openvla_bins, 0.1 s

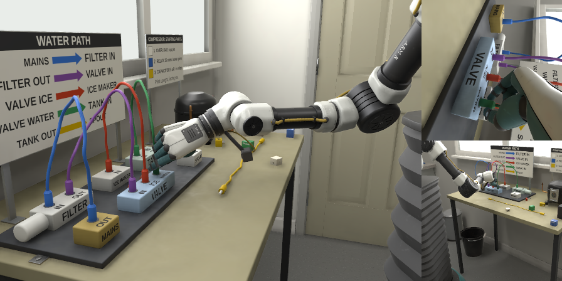R -122 57 885, -67 50 55, -55 17 -82, 4, tips 13 36 123, 15 63 126, 6 45 62, -10 43 56, -22 41 51. Base. Camera 353, 0 -97 -26

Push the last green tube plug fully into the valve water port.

128 128 128 128 128 128 31 129 124 128 128 129 127 128 127 132 128 127 130 128 128 130 128 128 128
